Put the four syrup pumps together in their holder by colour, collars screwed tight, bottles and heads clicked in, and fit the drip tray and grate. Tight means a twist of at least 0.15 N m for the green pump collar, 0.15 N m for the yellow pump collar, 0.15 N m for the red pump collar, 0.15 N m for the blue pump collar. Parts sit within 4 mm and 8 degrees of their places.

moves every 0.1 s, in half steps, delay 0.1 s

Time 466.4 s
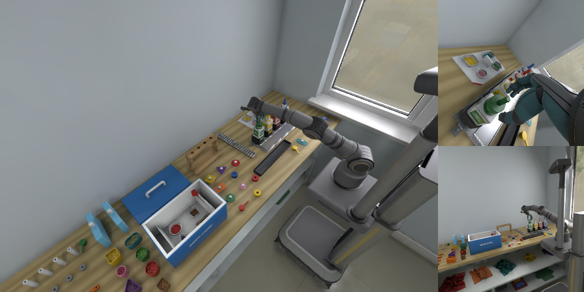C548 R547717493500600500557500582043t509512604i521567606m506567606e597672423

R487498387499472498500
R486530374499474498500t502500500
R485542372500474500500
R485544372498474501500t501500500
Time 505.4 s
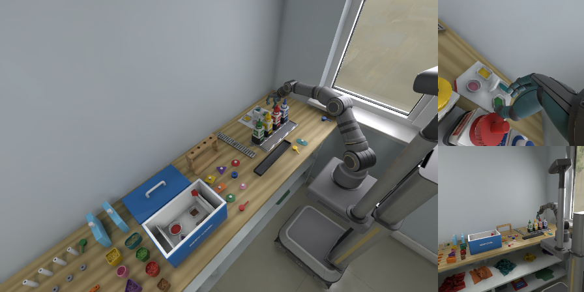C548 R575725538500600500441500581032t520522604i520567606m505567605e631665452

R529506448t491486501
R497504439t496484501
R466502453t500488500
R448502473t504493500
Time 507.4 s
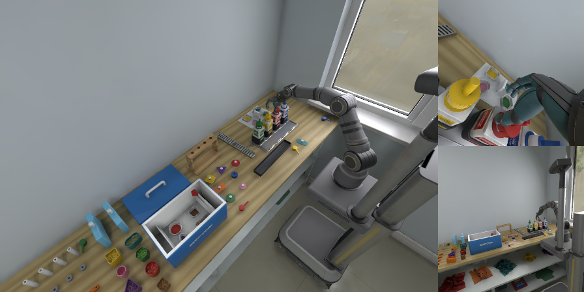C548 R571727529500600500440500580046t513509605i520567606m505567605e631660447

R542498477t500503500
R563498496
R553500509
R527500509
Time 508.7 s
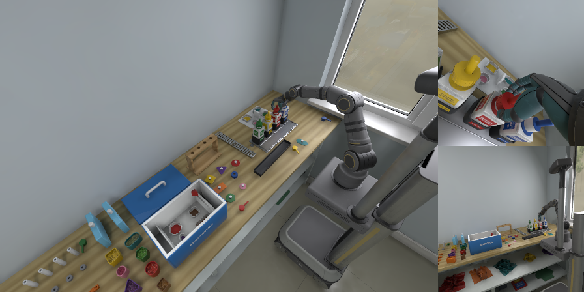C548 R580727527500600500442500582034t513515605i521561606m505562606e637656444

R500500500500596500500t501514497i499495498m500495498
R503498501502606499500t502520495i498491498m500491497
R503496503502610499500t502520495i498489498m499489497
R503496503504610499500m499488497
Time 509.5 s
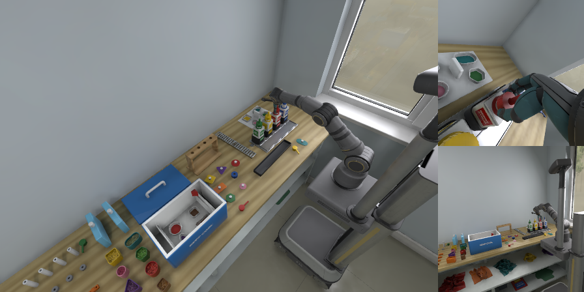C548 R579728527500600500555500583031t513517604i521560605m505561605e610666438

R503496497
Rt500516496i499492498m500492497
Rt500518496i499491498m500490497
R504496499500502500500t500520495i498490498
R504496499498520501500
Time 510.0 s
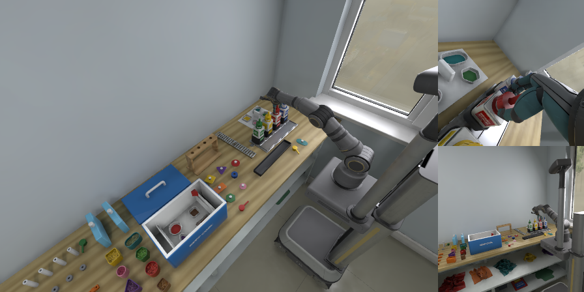C548 R579728527500600501563500578030t513518604i521560605m506561605e608671440

R504496499498538501500
R504496499500534500500m499489496
R504496499500520500500
hold
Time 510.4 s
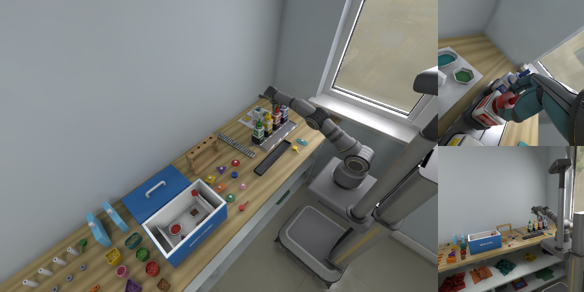C548 R579728527500600500576500565030t513518604i520560605m505561605e607677443

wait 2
Rt499515496i499492498m500492497
R504498499t500505499i500497499m500497499
Rt500499500i500501500m500501500
R504496499500492500500t500499500i500501500m500501500
R502494499500460500500t500499500i499502500m500502500
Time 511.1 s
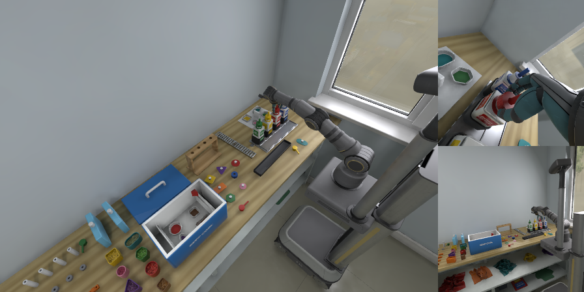C548 R580728527500600500577500564032t513517604i521561605m505562605e606678444

R502496499500424500500t499498500i500502500m500502500
R502498499498398501500t499496500i500505500m500504500
R501500497498388501500t499496500
R499498498500386500500t500498500
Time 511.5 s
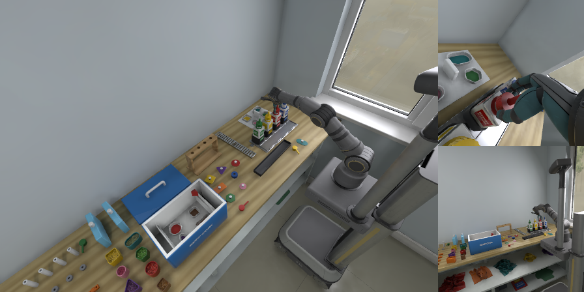C548 R580727527500600500549500587038t513514605i520564605m505565605e610666438

R499498498501386502500
R500498500501386502500
R501498502501386502500
R501496502501386502500
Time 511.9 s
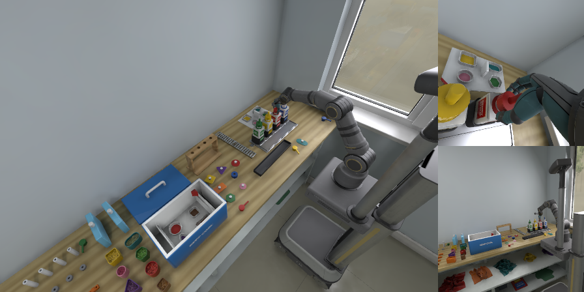C548 R580728527500600499482501598043t513512605i520567605m505567605e624656437

R499494503499386503500e605530574
R499494503499386503500
R501492504500392504500
R503494503500426504500
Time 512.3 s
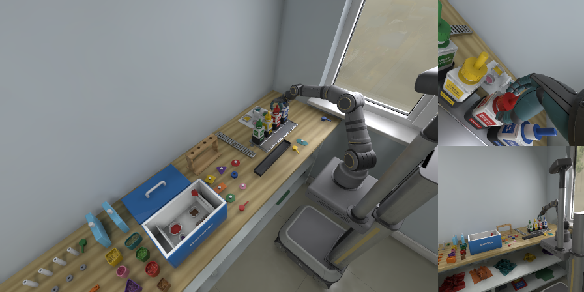C548 R579728527502600500423502564043t513512605i520567605m505567605e641659449

R503496503500462504500
hold
hold
hold
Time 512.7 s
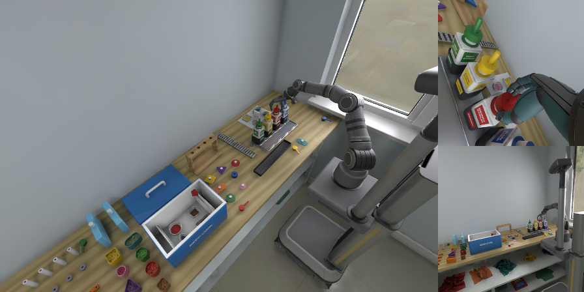C548 R580727527500600500406500535043t513512605i520567605m505567605e646666455

R500500500t500504500i500497500m500497500
R500502500t500506500i500495500m500495500
Ri500495500m500495500
R500500500499506498500t500505500i500495500m500495500
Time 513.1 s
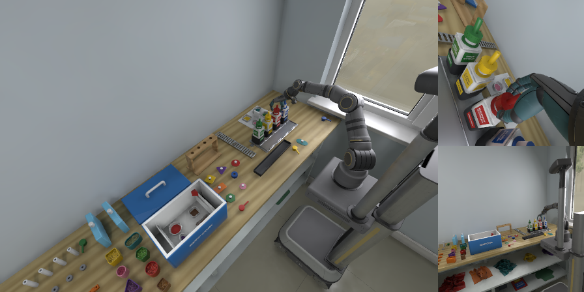C548 R580727527500600500406500535036t513515605i520563605m505564605e646666455

R498500501499536498500t500499500i500494500m500495500
R497502499499572498500t500501500i499499500m500499500
R499502498500598500500t500509498i499497499m500497498
R502500499500608500500t501518496i499495498m500494497
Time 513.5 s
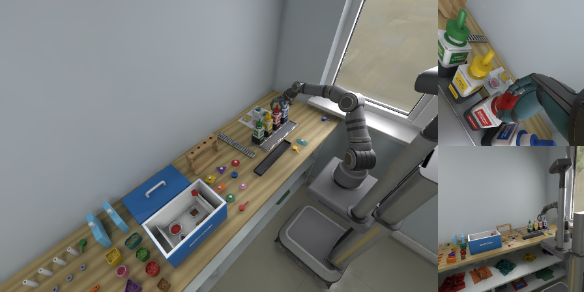C548 R579728527501600499419501559034t513514605i520560606m505561606e644662452

R503498501501610502500t502522494i499491498m500490497
R503496501502610499500t502520495
R503496503502610499500i499490498m499488497
R503494503504606499500t503519495
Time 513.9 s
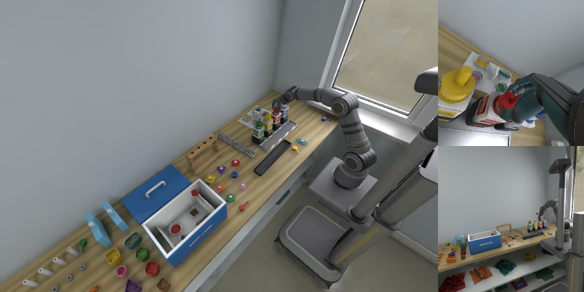C548 R579728527500600498472501596030t511518604i521560605m506563605e629655440

R503494503504574499500t506519495i498491498
R505494502504540499500
Rt512519495m499487496
hold
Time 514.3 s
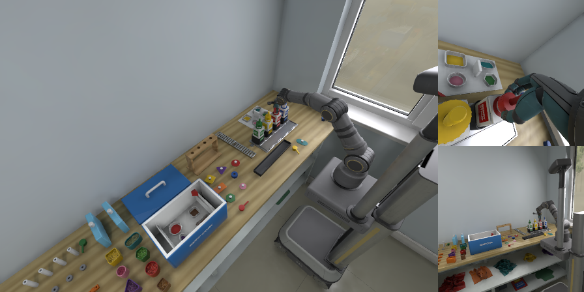C548 R579728527499600500511500599029t506519604i522558605m506562606e617658436

Rt514520495
R507494501499506498500
R507496501499524498500t515520495
R507496501500540500500
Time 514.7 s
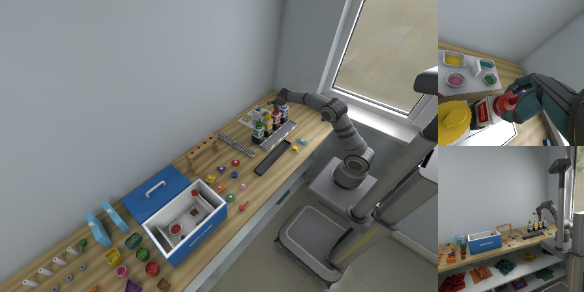C548 R579728527500600500513500599029t507518604i522559605m505562606e617659435

R506496500500538500500
R500496500t514521494i497490497m499489496
hold
hold
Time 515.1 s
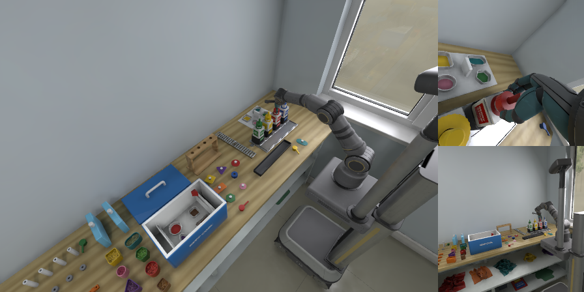C548 R580728527500600500530500595029t508518604i522560605m505560605e614661436

hold
R498498501t508511498i498494499m500495499
Rt499500500i500500501m501500500
Rt500499500i500501500m500501500
R499492498t501499500i500502500m500502500
R503468497t502498500i500502500m500502500
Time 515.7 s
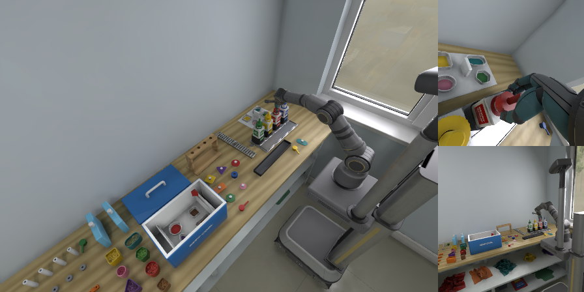C548 R580727527500600501531499595032t506516604i522561606m505561605e613662436

R511442489t502498500i500503500m500502500
R537440464500498500500t503493500i499508500m500508500
R563454432500494500500t503494501i499507500m500506500
R569474403498488501500t503496501i499504500
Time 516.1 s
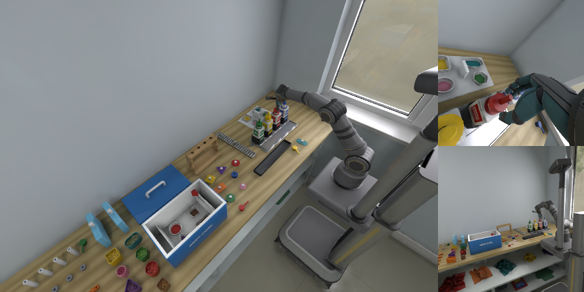C548 R582720525500600501531499595039t509513604i522565606m505565605e616657433

R553486390498482501500t503499500
R505504390497472499500i499500500m501500500
R458520396499464498500
R423532404499458498500
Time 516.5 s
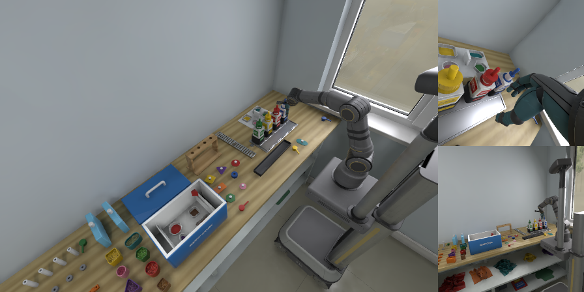C548 R591717507499600501521500598047t512510605i521569606m505569605e629645419

R406536411499456498500
R403536414498456501500
R401534415498456501500
R404534416498456501500
